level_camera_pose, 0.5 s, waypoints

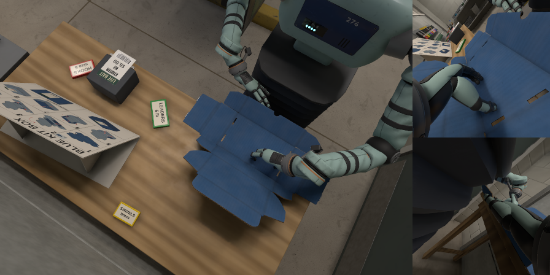R 201 894 429, 21 92 -34, 50 -40 -77, 24, tips 47 87 63, 22 120 81, 5 127 88. L 226 857 191, -1 100 -1, 88 0 -47, 58, tips 12 -4 105, 17 -75 105, 3 -74 105. Base. Camera 1732, 4 95 30, 100 -4 0
R550724357521592466550460423024t500500500i500500500m500500500 L556714298499600499588500453058t500500500i500500500m500500500 B500500500

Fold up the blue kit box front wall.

R543717346522591466550460423026i500500499m498503496 L557717298500600500588499453059t500499500m501496502
